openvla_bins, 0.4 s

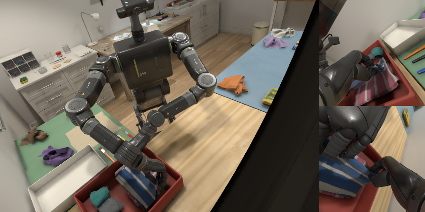R -17 319 769, 11 95 31, 79 -27 55, 0, tips 17 45 121, 22 60 125, 4 57 124, -13 53 122, -28 55 110. L -125 248 862, -11 90 42, 73 -21 65, 0, tips 17 -45 121, 22 -60 126, 4 -56 124, -13 -53 121, -28 -55 109. Base. Camera 1619, -17 -75 -64

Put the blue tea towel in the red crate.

133 128 133 126 124 130 0 128 128 128 128 128 128 128 128 128 128 128 128 128 128 128 133 128 133 128 128 127 0 128 128 128 128 128 128 128 128 128 128 128 128 128 128 128 128 128 128
